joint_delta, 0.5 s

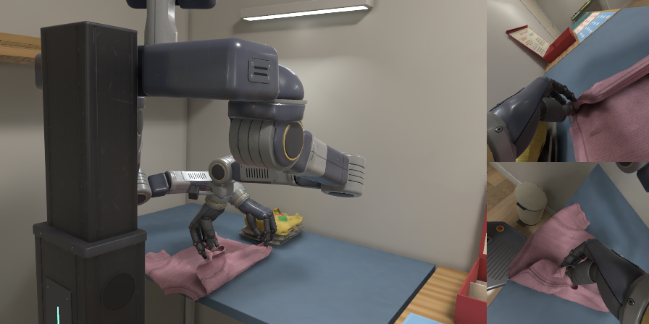R joints -1 71 -97 94 66 -66 7, 299 115 67, 3 -32 -95, -1 95 -32, 0, tips 12 50 120, 23 53 125, 3 57 127, -13 49 122, -28 51 109. L joints 39 49 -68 61 96 -66 -80, 548 105 40, 8 -27 -96, -15 95 -28, 0, tips 19 -49 121, 29 -58 126, 4 -51 124, -12 -49 122, -27 -51 110. Torso joints 579. Base. Camera -482 -603 484, 78 61 -16, 62 -78 4

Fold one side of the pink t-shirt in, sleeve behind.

R452472488444465511530500t506523487i497483492m502487493r500500500l500499500 L508478520468528488444500t501477486i491521490m500506497r500500500l500500500
